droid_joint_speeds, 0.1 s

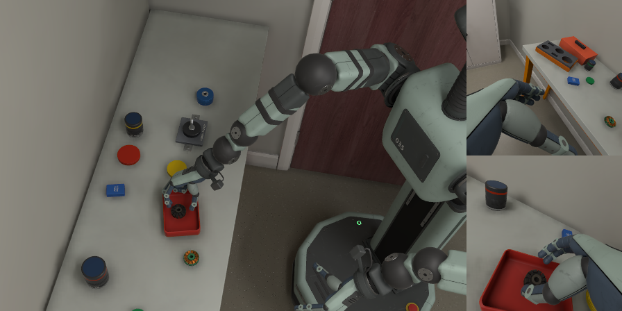R joints 122 -9 -7 88 -2 10 54, 659 -172 921, 26 38 -89, 82 -58 -1, 45, tips 13 10 104, 20 68 105, 5 68 105, -8 34 55. L joints 151 55 28 132 31 20 43, 504 193 1056, 40 -74 -54, -70 -63 34, 81, tips 13 10 103, 18 -89 104, 3 -89 105, -11 -90 102. Torso joints 737. Base. Camera 897 516 2233, -27 -49 -83, -91 41 6

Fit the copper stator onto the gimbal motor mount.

[-0.09, 0.08, -0.09, -0.25, -0.60, -0.10, -0.65, 0.39, 0.000, 0.000, 0.000, 0.000, 0.000, 0.000, 0.000, 0.000, 0.000, 0.000, 0.000, 0.000, 0.01, 0.01, 0.00, 0.00, 0.00, 0.00, 0.00, 0.00, 0.000, 0.000, 0.000, 0.000, 0.000, 0.000, 0.000, 0.000, 0.000, 0.000, 0.000, 0.000, 0.000, 0.000, 0.000, 0.00]
